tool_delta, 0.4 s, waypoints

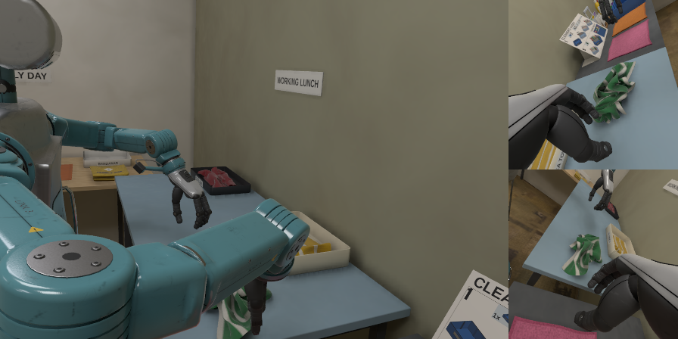R 24 398 587, 0 100 0, -1 0 100, 44, tips 15 17 124, 21 76 125, 4 76 125. L -154 397 989, 0 100 0, -89 0 45, 43, tips 15 -18 124, 22 -76 125, 4 -76 125. Base. Camera 551, 1 24 97, 100 -5 0

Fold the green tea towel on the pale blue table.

R509522501500500500499t500500500i500500500m500499500 L507491501500500509485t501492499i499505500m500503499 B500500500
